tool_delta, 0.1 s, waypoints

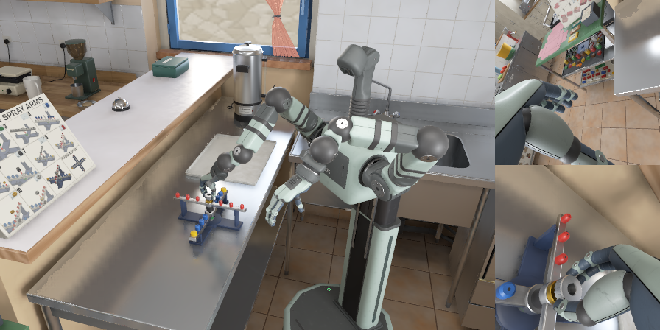R -147 876 1334, 2 100 0, -69 1 72, 27, tips 13 20 104, 21 59 105, 6 59 106, -8 36 46. L 101 651 902, 0 100 0, 90 0 43, 81, tips 13 10 103, 18 -89 104, 3 -89 105, -11 -90 102. Base. Camera 1005, 0 49 87, 100 0 0

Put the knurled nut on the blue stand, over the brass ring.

R498499500500499442502t500499500i500502500m500502500r500499501 L501503500500500500500 B500500500
